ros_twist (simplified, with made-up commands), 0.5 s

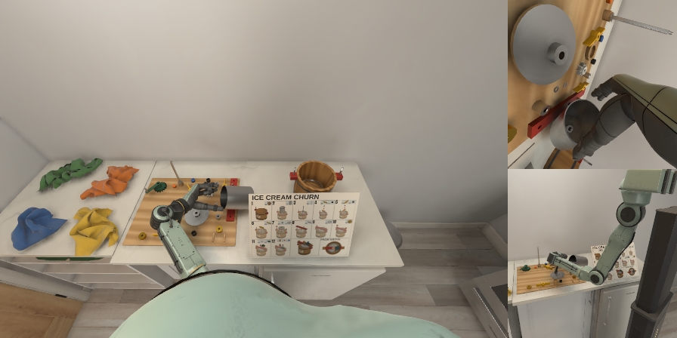R 618 -92 112, -17 -91 -38, 98 -11 -16, 115, tips 19 -12 148, 31 123 150, 8 125 150, -13 48 80. Base. Head -25 49. Camera 101 -33 872, 60 -28 -75, -43 -90 0

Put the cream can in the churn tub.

twist: {linear: {x: -0.011, y: -0.061, z: -0.023}, angular: {x: 0.00, y: 0.00, z: 0.00}}
gripper: {position: 0.115}
thumb: {thumb_x: 0.000, thumb_y: 0.000, thumb_z: 0.000}
index: {index_x: 0.000, index_y: 0.000, index_z: 0.000}
middle: {middle_x: 0.000, middle_y: 0.000, middle_z: 0.000}
ring: {ring_x: 0.000, ring_y: 0.000, ring_z: 0.000}
cmd_vel: {linear: {x: 0.000, y: 0.000}, angular: {z: 0.000}}
head: {pan: 0.00, tilt: 0.00}
